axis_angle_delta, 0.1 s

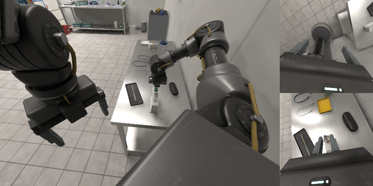R 470 -579 1016, 43 -56 -71, -79 -61 0, 24. L 312 -54 1266, 0 0 -100, 0 -100 0, 110. Camera 108 -57 1526, 51 -49 -71, -70 -72 0

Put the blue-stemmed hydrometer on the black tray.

right position: 0.5 -0.8 -0.7; rotation: 0.92 -0.39 0.03 0.1; gripper: 2.1
left position: 0.0 0.0 0.0
